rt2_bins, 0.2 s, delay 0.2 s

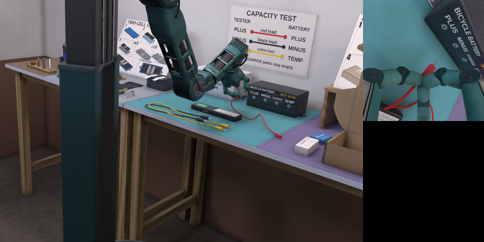R 344 454 70, 44 44 -78, 89 -27 35, 2, tips 0 -11 136, 5 3 133, -9 5 136. Base. Camera 354 -1216 512, -14 94 -32, 98 17 7

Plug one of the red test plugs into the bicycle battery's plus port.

0 133 138 121 132 126 135 255 128 128 128 128 128 128 128 128 128 128 128 128
